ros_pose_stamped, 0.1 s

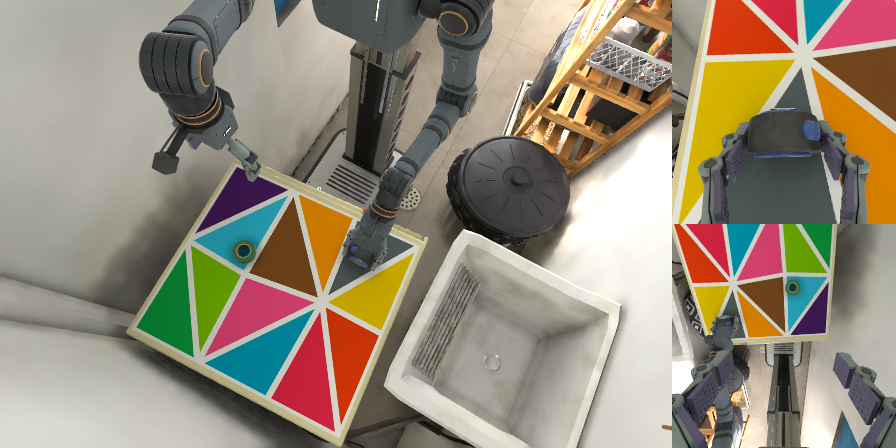R 609 9 474, 0 0 -100, 0 -100 0, 106. L 524 258 43, 67 2 -74, 3 -100 1, 71. Camera 808 333 1090, -30 -16 -94, -51 86 1
right_pose: {position: {x: 0.6094, y: 0.0093, z: 0.4743}, orientation: {x: -1.000, y: 0.000, z: 0.002, w: 0.001}}
right_gripper: {position: 0.1059}
left_pose: {position: {x: 0.5244, y: 0.2585, z: 0.0427}, orientation: {x: -0.932, y: -0.016, z: -0.361, w: 0.003}}
left_gripper: {position: 0.0714}

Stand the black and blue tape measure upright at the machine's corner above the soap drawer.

right_pose: {position: {x: 0.6089, y: 0.0092, z: 0.4747}, orientation: {x: -1.000, y: 0.000, z: 0.002, w: 0.001}}
left_pose: {position: {x: 0.4984, y: 0.2839, z: 0.0635}, orientation: {x: -0.930, y: -0.086, z: -0.356, w: 0.028}}
left_gripper: {position: 0.0617}
